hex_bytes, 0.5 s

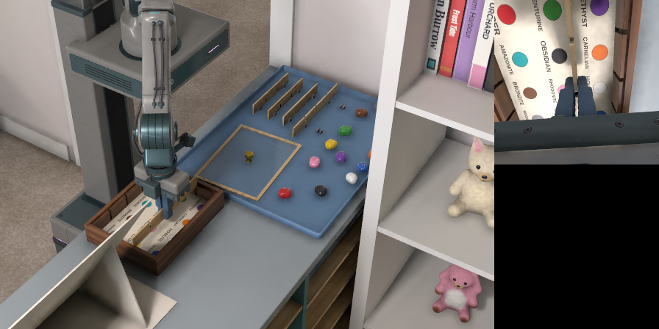R -178 1236 1278, 1 100 1, 84 0 -54, 3. Base. Camera 1291, 0 65 76, 100 0 0

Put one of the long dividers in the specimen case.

8007EE88E7F77F4800FF5800800800
